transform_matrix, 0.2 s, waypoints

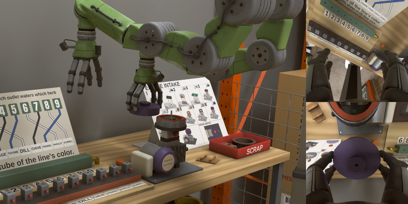R 573 -276 212, 1 0 -100, 35 94 0, 105, tips 19 -61 148, 18 60 147, -18 60 147, -18 -61 147. L 629 50 328, 0 0 -100, 14 -99 0, 126, tips 18 74 147, 18 -74 147, -18 -74 147, -18 74 147. Base. Camera -260 1416 635, 42 -88 -21, -90 -44 5
right matrix: -0.938 0.347 0.007 0.573 0.347 0.938 -0.004 -0.276 -0.008 -0.002 -1.000 0.212; gripper: 0.105; thumb: 0.019 -0.061 0.148; index: 0.018 0.060 0.147; middle: -0.018 0.060 0.147; ring: -0.018 -0.061 0.147
left matrix: 0.990 0.142 0.001 0.629 0.142 -0.990 0.003 0.050 0.001 -0.003 -1.000 0.328; gripper: 0.126; thumb: 0.018 0.074 0.147; index: 0.018 -0.074 0.147; middle: -0.018 -0.074 0.147; ring: -0.018 0.074 0.147
base: 0.000 0.000 0.000

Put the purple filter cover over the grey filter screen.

right matrix: -0.937 0.348 -0.017 0.494 0.348 0.937 0.002 -0.248 0.016 -0.004 -1.000 0.266; gripper: 0.090; thumb: 0.019 -0.049 0.149; index: 0.018 0.039 0.149; middle: -0.018 0.038 0.148; ring: -0.018 -0.037 0.149
left matrix: 0.990 0.142 0.002 0.629 0.142 -0.990 0.003 0.051 0.003 -0.003 -1.000 0.328
